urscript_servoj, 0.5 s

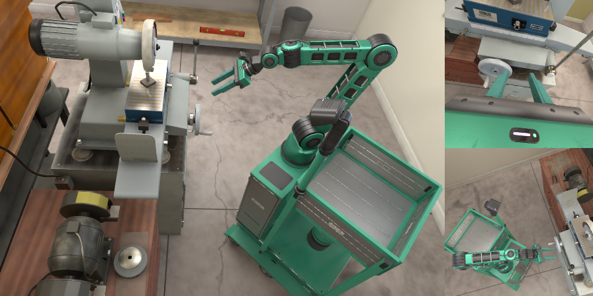R joints -56 -23 -21 131 2 23 -14, 652 196 358, 54 50 -68, 71 -70 5, 56. Camera 6 994 1282, 34 -50 -80, -72 -68 12
servoj([-0.9829, -0.3984, -0.3630, 2.2824, 0.0283, 0.4084, -0.2516])
rq_move(143)

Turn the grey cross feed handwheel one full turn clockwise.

servoj([-1.0492, -0.3265, -0.2593, 2.4453, 0.0069, 0.2832, 0.0017])
